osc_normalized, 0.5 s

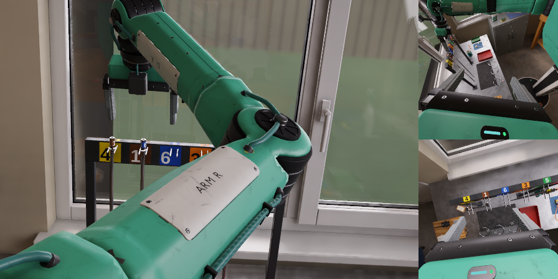R 775 -147 1407, 35 5 -93, 14 -99 0, 110. L 479 210 1525, 9 -82 -56, -92 15 -36, 110. Camera -75 -401 1656, 94 13 -31, 16 -98 7

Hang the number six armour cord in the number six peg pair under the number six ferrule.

[0.094, 0.022, -0.200, -0.001, -0.012, 0.000, 0.24, 0.000, 0.000, 0.000, 0.000, 0.000, 0.000, -1.00]
